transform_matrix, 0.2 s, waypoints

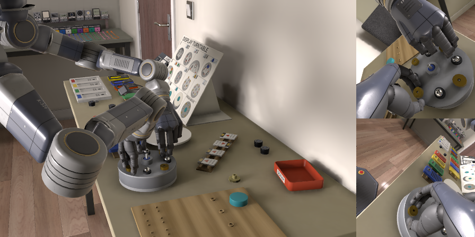R 376 -39 65, 0 0 -100, -28 96 -1, 27, tips 15 26 124, 24 68 126, 6 68 125, -10 40 62, -22 41 55. L 475 50 64, 0 1 -100, -18 98 1, 27, tips 15 -26 124, 24 -68 125, 6 -67 125, -10 -41 61, -22 -40 55. Base. Camera 345 -1062 596, 15 92 -36, 99 -17 -2
right matrix: -0.960 -0.278 0.002 0.376 -0.278 0.960 -0.005 -0.039 -0.001 -0.005 -1.000 0.065; gripper: 0.027; thumb: 0.015 0.026 0.124; index: 0.024 0.068 0.126; middle: 0.006 0.068 0.125; ring: -0.010 0.040 0.062; little: -0.022 0.041 0.055
left matrix: -0.984 -0.179 0.000 0.475 -0.179 0.984 0.008 0.050 -0.001 0.008 -1.000 0.064; gripper: 0.027; thumb: 0.015 -0.026 0.124; index: 0.024 -0.068 0.125; middle: 0.006 -0.067 0.125; ring: -0.010 -0.041 0.061; little: -0.022 -0.040 0.055
base: 0.000 0.000 0.000

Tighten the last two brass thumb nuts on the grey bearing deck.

right matrix: -0.789 -0.614 0.001 0.375 -0.614 0.789 -0.005 -0.038 0.002 -0.004 -1.000 0.065; gripper: 0.026; thumb: 0.015 0.027 0.124; index: 0.024 0.067 0.125; middle: 0.006 0.067 0.125; ring: -0.010 0.040 0.064; little: -0.022 0.041 0.056
left matrix: -0.850 -0.526 -0.004 0.474 -0.526 0.850 0.002 0.050 0.002 0.004 -1.000 0.064; gripper: 0.026; index: 0.024 -0.067 0.125; middle: 0.006 -0.068 0.126; ring: -0.009 -0.039 0.064; little: -0.021 -0.038 0.058
base: 0.000 0.001 0.000
